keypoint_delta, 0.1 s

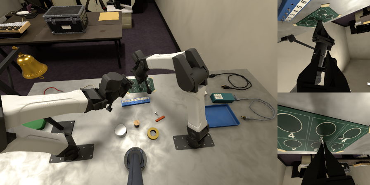R 4 622 551, -27 88 39, -83 0 -56, 4. L -73 499 416, 39 41 82, -76 -36 54, 16. Camera 1437, 0 80 60, 100 0 0

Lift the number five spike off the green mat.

R500495500495499499502499504 L503501500499500501499500501
